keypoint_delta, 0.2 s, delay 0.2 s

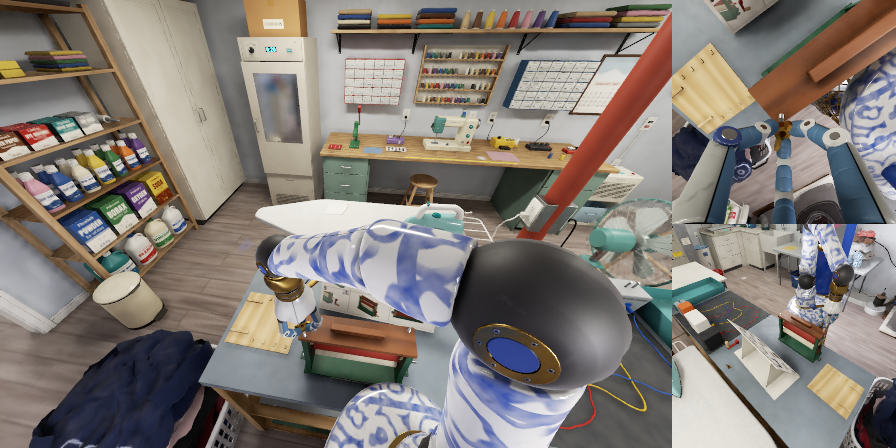R -81 538 268, 8 100 1, 28 -1 -96, 13, tips 0 -16 146, 11 7 146, -13 8 147. Base. Camera 1625, 0 63 78, 100 0 0

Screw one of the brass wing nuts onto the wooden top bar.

R500505501501501487499501514t499509496i494498497m512489492 B500500500
